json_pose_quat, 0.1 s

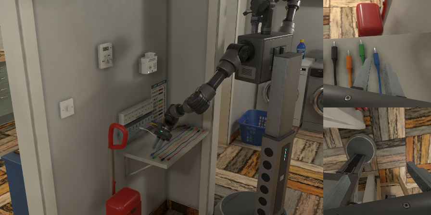R 280 -251 666, 0 0 -100, 34 -94 0, 110. L 346 642 40, 4 63 -77, 100 -7 -1, 25. Base. Camera -1027 1897 966, 68 -65 -34, -69 -73 0
{"right": {"position": [0.280, -0.251, 0.666], "rotation": [0.001, 0.985, 0.174, 0.000], "gripper": 0.110}, "left": {"position": [0.346, 0.642, 0.040], "rotation": [0.233, -0.688, -0.642, -0.244], "gripper": 0.025}, "base": [0.000, 0.000, 0.000]}

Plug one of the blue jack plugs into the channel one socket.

{"left": {"position": [0.347, 0.655, 0.026]}}
